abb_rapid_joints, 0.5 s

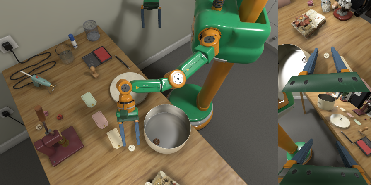R joints 56 45 -36 97 -65 89 -60, 348 -61 125, -14 80 -58, 97 24 10, 80. L joints 72 56 -44 45 16 -98 -102, 348 588 90, -19 67 -72, 97 26 -1, 44. Torso joints 638. Camera 256 797 838, 11 -51 -86, -99 -16 -3
T_ROB_R: MoveAbsJ [56.0,45.4,-35.7,97.0,-65.1,89.3,-59.7], vmax, fine, tool0;
T_ROB_R: g_MoveTo 80.0;
T_ROB_L: MoveAbsJ [72.2,55.8,-44.1,44.9,16.1,-97.7,-102.2], vmax, fine, tool0;
T_ROB_L: g_MoveTo 44.3;
Set_torso [637.6];

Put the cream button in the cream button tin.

T_ROB_R: MoveAbsJ [56.0,45.3,-35.7,96.8,-65.0,89.4,-59.8], vmax, fine, tool0;
T_ROB_L: MoveAbsJ [71.9,53.9,-44.4,41.4,15.4,-94.7,-101.2], vmax, fine, tool0;
